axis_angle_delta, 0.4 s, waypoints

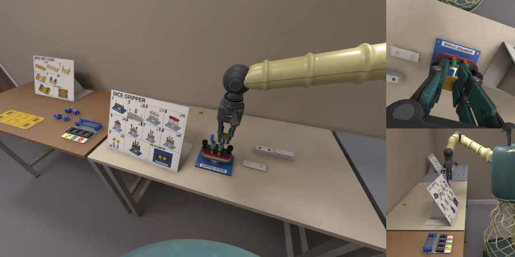R 582 -79 193, 1 3 -100, 22 97 3, 19. Base. Camera 135 7 605, 76 7 -65, 9 -100 0

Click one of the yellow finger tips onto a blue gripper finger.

position: 0.0 -0.1 -0.8; gripper: 1.0
base: 0.0 0.0 0.0
